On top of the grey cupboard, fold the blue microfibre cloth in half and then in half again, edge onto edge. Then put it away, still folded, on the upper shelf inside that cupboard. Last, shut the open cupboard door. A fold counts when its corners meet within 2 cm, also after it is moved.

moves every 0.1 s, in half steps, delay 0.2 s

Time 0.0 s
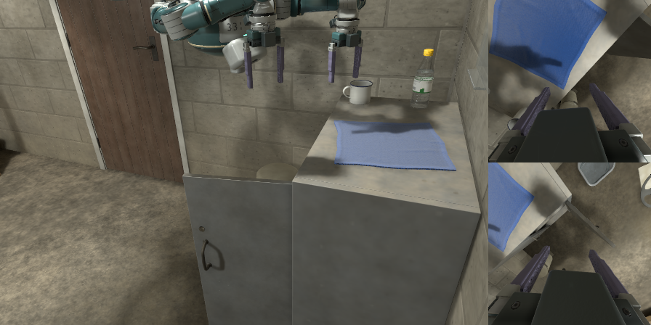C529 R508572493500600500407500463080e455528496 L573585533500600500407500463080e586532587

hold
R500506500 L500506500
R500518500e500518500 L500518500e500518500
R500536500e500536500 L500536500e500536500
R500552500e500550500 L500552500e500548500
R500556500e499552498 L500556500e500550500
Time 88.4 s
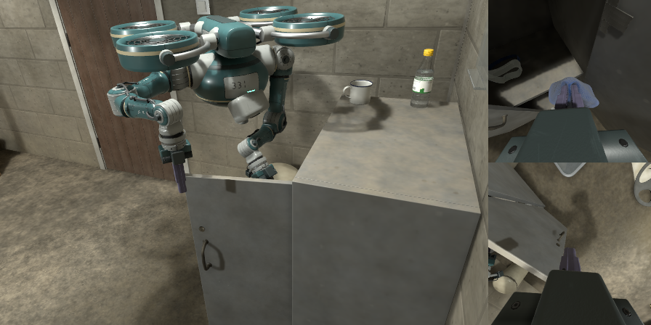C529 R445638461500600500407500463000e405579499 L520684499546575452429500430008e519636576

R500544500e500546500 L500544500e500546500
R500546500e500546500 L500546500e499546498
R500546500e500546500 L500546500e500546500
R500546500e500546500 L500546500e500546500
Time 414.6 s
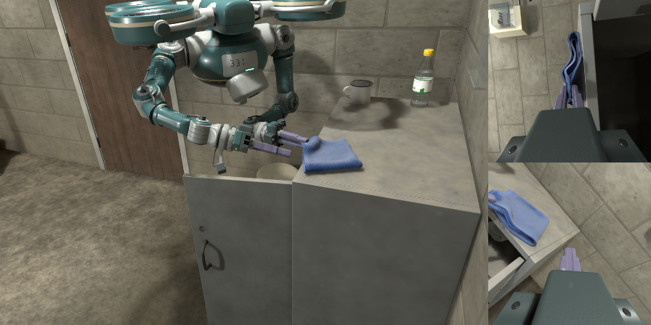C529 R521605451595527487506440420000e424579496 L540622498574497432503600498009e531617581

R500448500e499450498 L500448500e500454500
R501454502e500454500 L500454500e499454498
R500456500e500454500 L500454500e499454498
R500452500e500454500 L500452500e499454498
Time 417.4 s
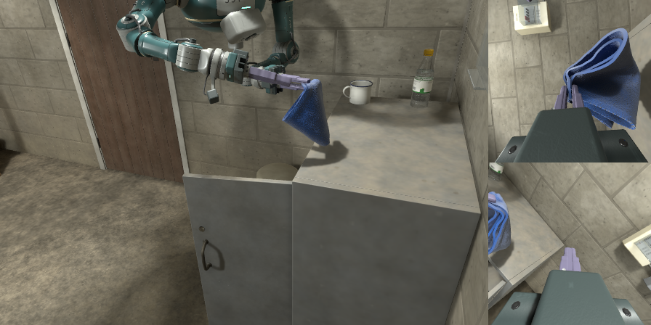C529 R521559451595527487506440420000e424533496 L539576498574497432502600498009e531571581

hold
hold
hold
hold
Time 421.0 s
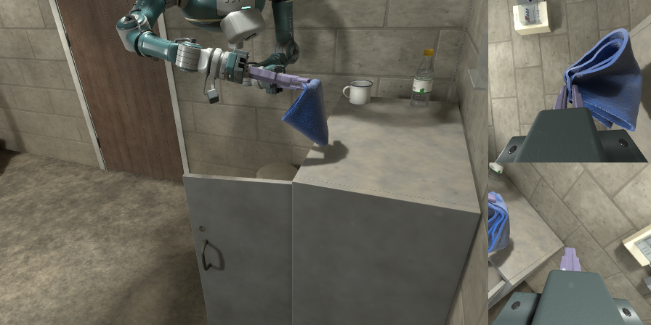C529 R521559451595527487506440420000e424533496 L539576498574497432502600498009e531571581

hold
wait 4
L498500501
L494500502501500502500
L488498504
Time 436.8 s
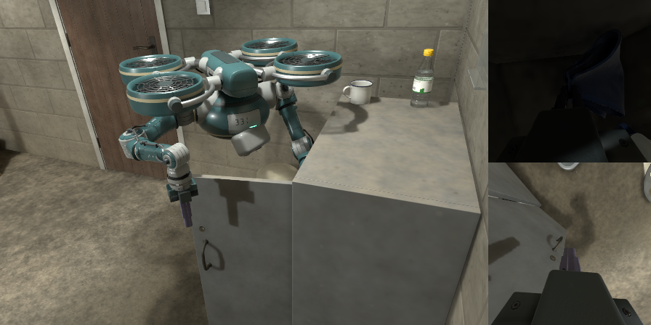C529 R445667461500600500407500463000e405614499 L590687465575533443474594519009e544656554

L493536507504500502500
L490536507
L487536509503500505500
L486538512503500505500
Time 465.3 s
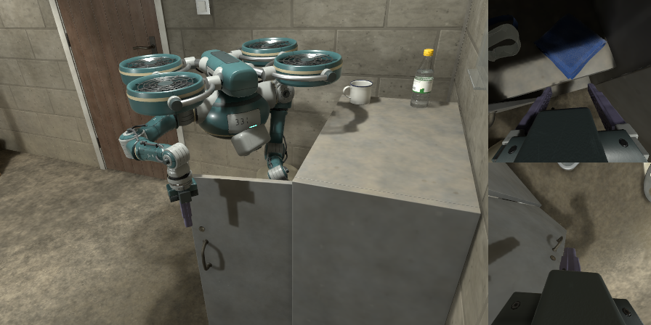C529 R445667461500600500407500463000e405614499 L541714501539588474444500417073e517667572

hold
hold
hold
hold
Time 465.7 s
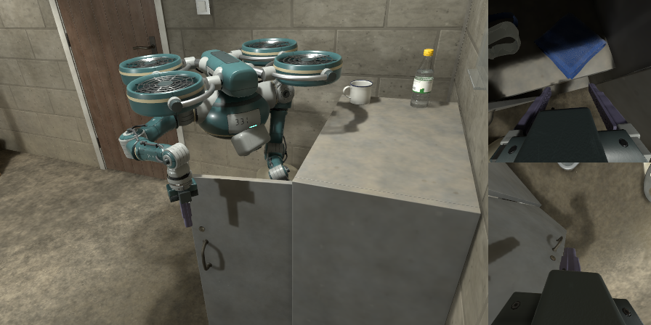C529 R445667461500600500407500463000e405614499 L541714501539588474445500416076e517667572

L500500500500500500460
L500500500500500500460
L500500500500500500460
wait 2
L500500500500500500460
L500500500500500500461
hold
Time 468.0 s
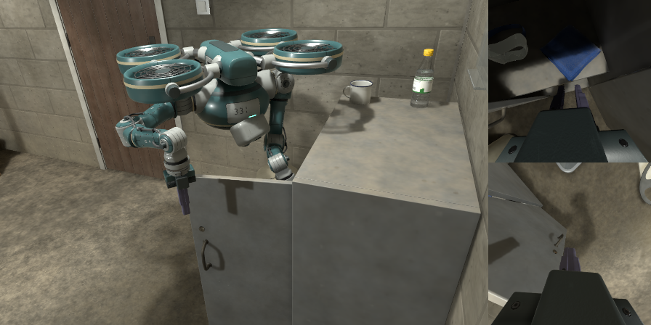C529 R445655461500600500407500463000e405604499 L540701501539588474445500416020e517657572

R500496500
hold
hold
hold
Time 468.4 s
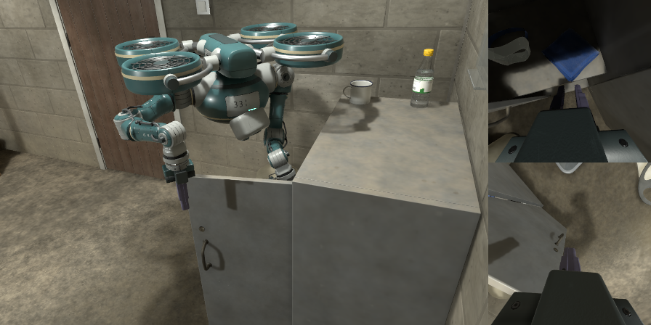C529 R445652461500600500407500463000e405598499 L540698501539588474445500416020e517651572

hold
L496506515500502500503
L491514536501504502510
L482526566501506502500
R502500503 L475536588502508503518
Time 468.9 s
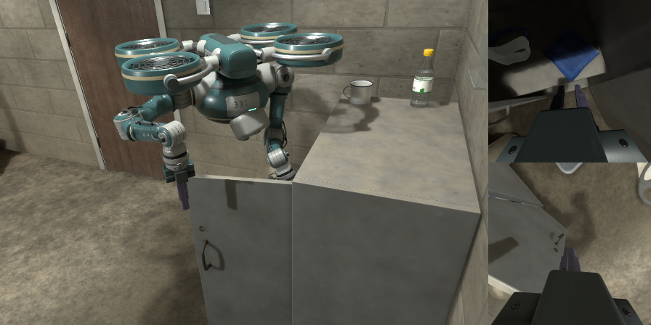C529 R445651461500600500407500463000e405598499 L540698503539589474444500417020e517651573

R511502505506500498500 L472542600502508503500
R524502510512500496500 L471542603502510503510
R543504516523500494500 L475542605505508504500
R559506522529500492500 L481540606506506505500e511482597
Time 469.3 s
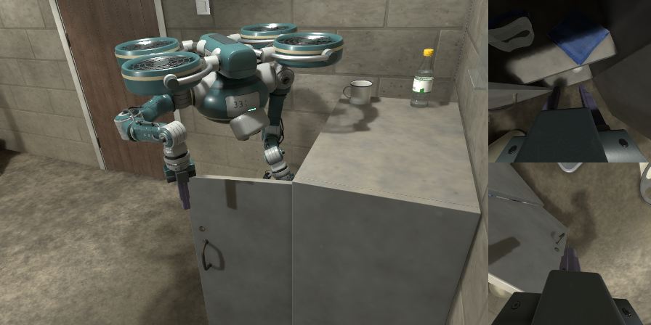C529 R446651462501600503407502463000e406598499 L535705519535590473440499420042e516653588

R567506527535500491500 L496536607507498510500
R570504527538500491500 L511532611510492515500
R564504529533500492500 L525528614513486518500
R558504531529500492500 L530526613513484518500
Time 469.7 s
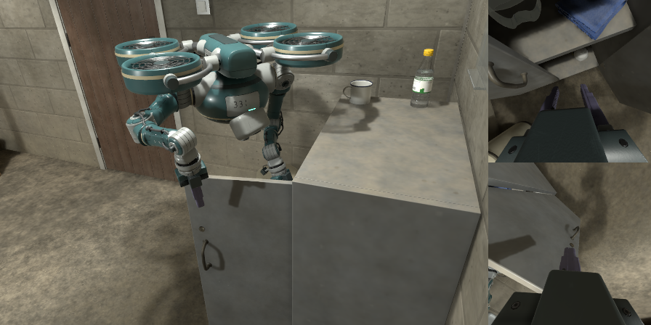C529 R457652466505597523407513465000e416600495 L533713540530592475439499421043e517650608

R542502536518500495500 L531524612513482518500
R528500544509502499500 L530522606514482517500
R521500548501510502500 L524518583512486514500
R522502553498520501500 L515512557507490510500
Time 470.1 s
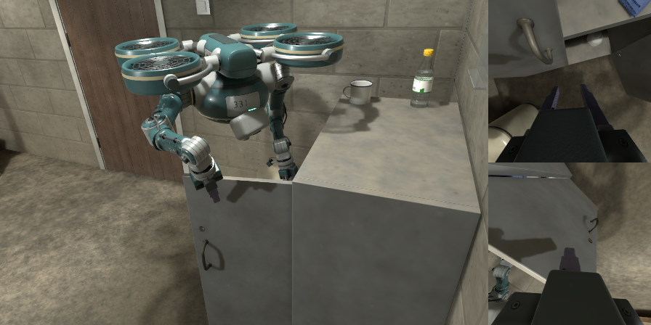C529 R468653473509592539408523468000e427601492 L538718562521597486448499415043e522644622

R527500557498530501500 L509506530
R531500559498536501500 L505502514502498503500
R534500557498538504500
R536500553498538504500
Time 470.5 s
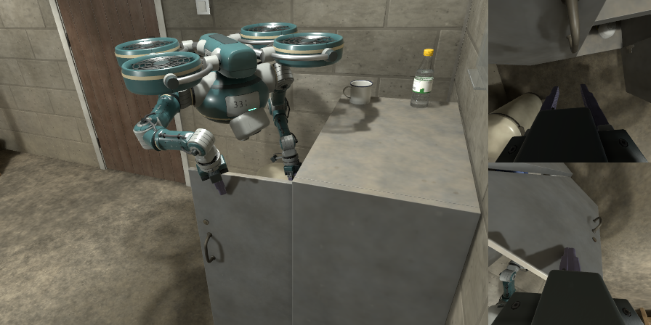C529 R472653483514592536404522481000e421604494 L541720572516598491453499412043e525639628

R537500547498538504500e490498502
R540500543499540503500
R540498540501540504500
R543498541501540504500
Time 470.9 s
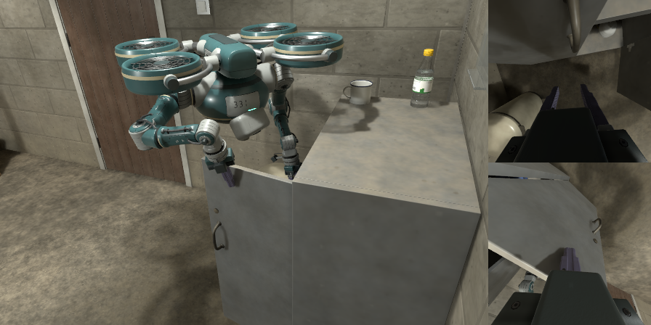C529 R479653493520593530402519505000e416605495 L541720572515599492453500412043e526639628

R547500543501538504500
R551500545501538502500
R553500546500538500500
R557500548499536498500
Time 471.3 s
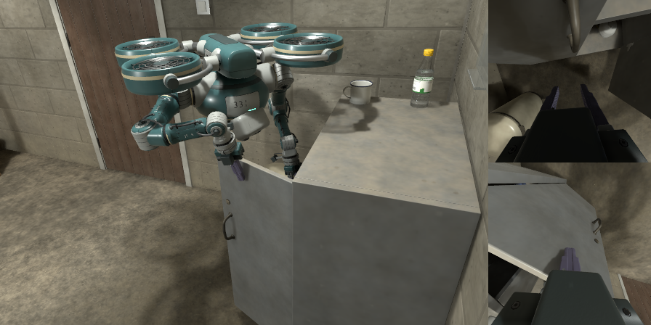C529 R487653501524594524406516530000e418606495 L541720572515599492453500412043e526639628

R562500547495528496500
R567500548494520495500
R572500548490510492500 L500500500
R576500547487506492500
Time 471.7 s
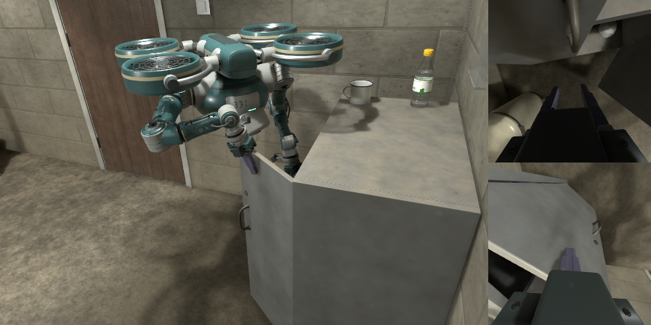C529 R499653510529594516415518549000e426607494 L541720572515599492453500412043e526639628

R578500543485504489500
R581500539485504486500
R580500535485504486500
R578500531486504487500e573496518
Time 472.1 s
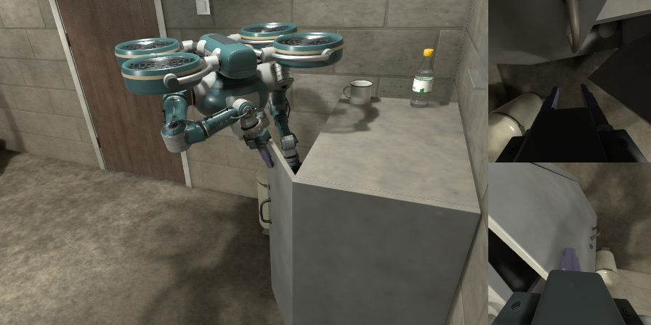C529 R513653519535593506418527551000e440608494 L541720572515599492453500412043e525639628

R574500526485502489500
R571500522483502490500
R567500517484502491500
R563500510487504495500
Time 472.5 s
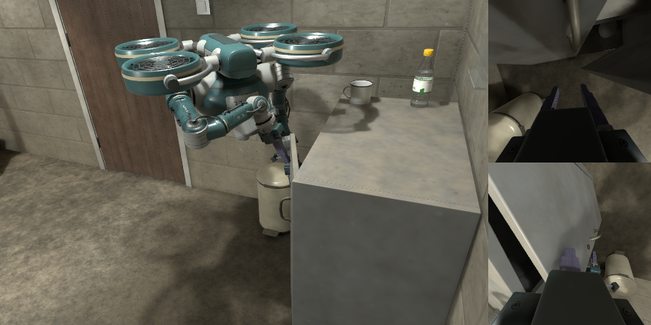C529 R528653525543590497422539549000e455608497 L541720572515599492453500412043e525639628

R557500502489504498500
R549500497490502500500
R535500495491502501500
R524500496
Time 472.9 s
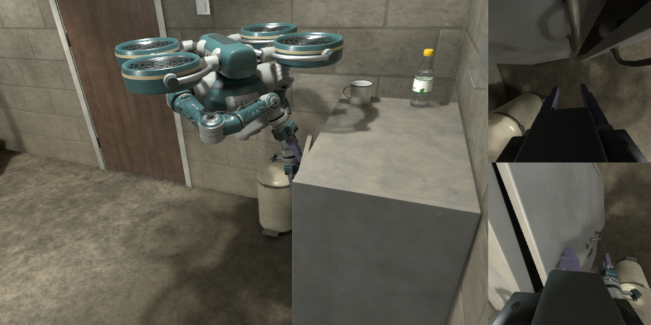C529 R540653527545589488424545547000e466607503 L541720572515599492453500412043e525639628

R513500498497500499500
hold
R500500500
hold
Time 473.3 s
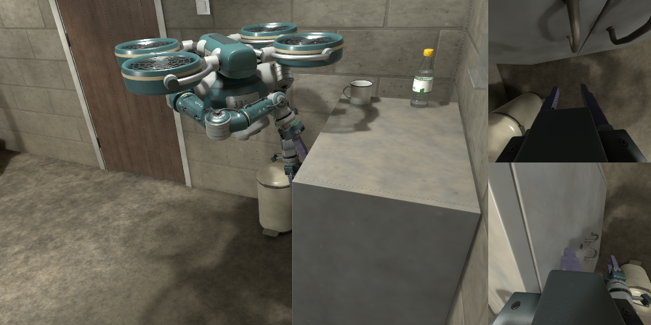C529 R545653526544588485424546546000e471606506 L541720572515599492453500412043e526639628

hold
R486500497500500500510
R471500493500500500521
R449500479e457498469
R434500465500500500535e439498462
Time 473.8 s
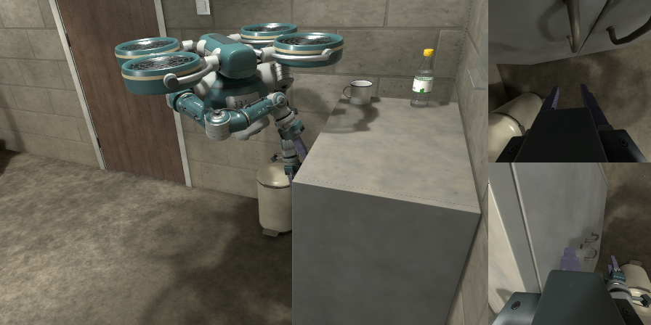C529 R544653526544588484424546546000e470606506 L541720572515599492453500412043e526639628

R425500452e426498459
R428502448501500502534e422500464
R445502455
R463500467
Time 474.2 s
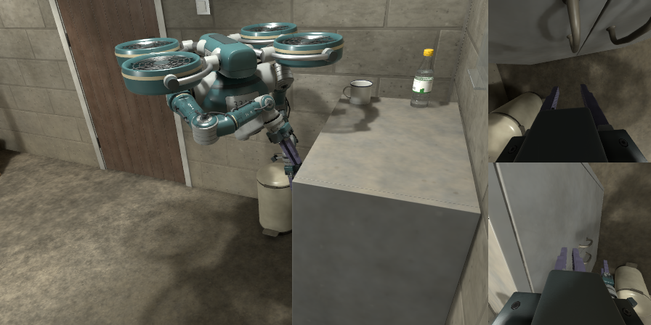C529 R533653520545588484424547546015e459606499 L541720572515599492453500412043e526639628

R481500484
hold
hold
hold
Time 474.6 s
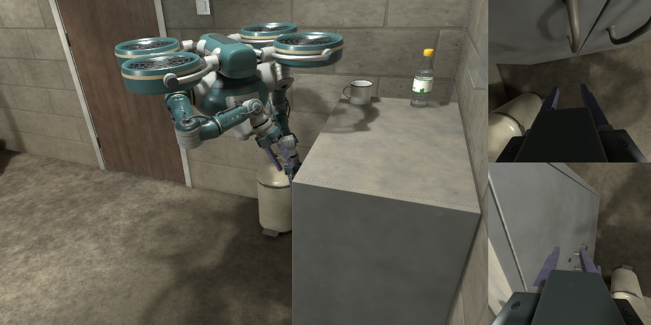C529 R524653513544588485424546546040e449606495 L541720572515599492453500412043e526639628

hold
hold
hold
hold
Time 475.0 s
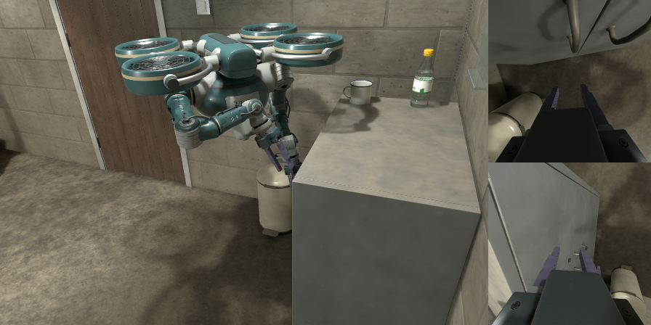C529 R524654513544588485424546546040e449606495 L541720572515599492453500412043e526639628

hold
hold
hold
hold
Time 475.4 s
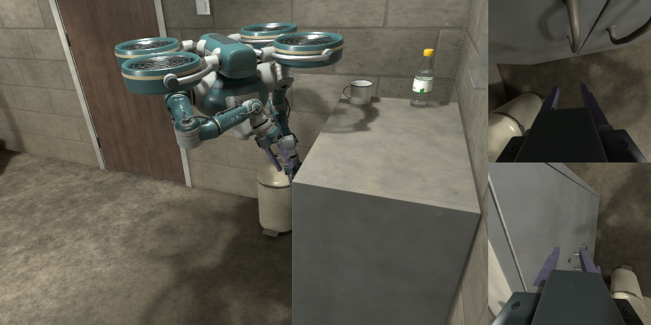C529 R524654513544588485424546546040e449606495 L541720572515599492453500412043e526639628

done
